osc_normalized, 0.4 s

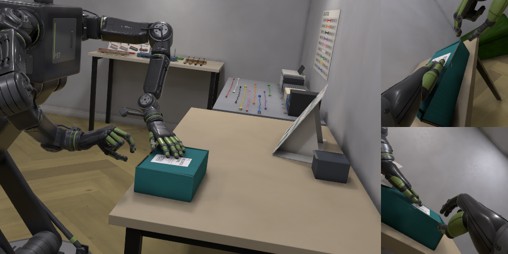R 409 -192 861, 84 10 -54, 54 4 84, 22, tips 15 28 124, 23 65 126, 7 66 126, -10 41 66, -21 39 59. L 470 -40 795, 19 -23 -96, -61 74 -29, 30, tips 56 -104 74, 27 -143 97, 1 -154 101, -19 -144 97, -40 -123 85. Base. Camera 794 -1383 1293, -16 95 -26, 97 20 11

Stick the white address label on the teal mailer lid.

[0.000, 0.000, 0.000, 0.000, 0.000, 0.000, 0.54, 0.000, 0.000, 0.000, 0.000, 0.000, 0.000, 0.000, 0.000, 0.000, 0.000, 0.000, 0.000, 0.000, 0.000, 0.000, -0.262, 0.002, -0.007, 0.000, 0.000, 0.000, 0.46, 0.000, 0.000, 0.000, 0.000, 0.000, 0.000, 0.017, 0.011, 0.010, 0.005, -0.010, -0.004, 0.000, 0.000, 0.000, 0.000, 0.000, 0.000]
